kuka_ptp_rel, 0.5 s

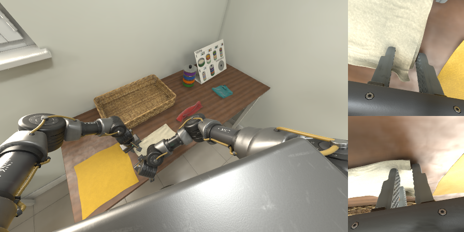R joints 48 -3 -112 84 -29 -69 -59, 398 90 17, 55 19 -82, -40 92 -5, 20. L joints 72 11 -124 78 -47 -11 2, 480 123 13, 2 -5 -100, -39 92 -6, 32. Torso joints 899. Base. Camera 118 -22 785, 56 -19 -81, -32 -95 0

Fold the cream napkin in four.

R: PTP_REL {A1 0.25, A2 0.49, A3 -0.17, A4 0.24, A5 -0.14, A6 0.09, A7 -0.09}
R: GRIP(8.5)
L: PTP_REL {A1 -0.21, A2 -1.04, A3 0.31, A4 -1.53, A5 -0.19, A6 0.84, A7 -0.13}
L: GRIP(11.2)
SET_base({forward 0.1, left 0.0, turn_left -0.05})
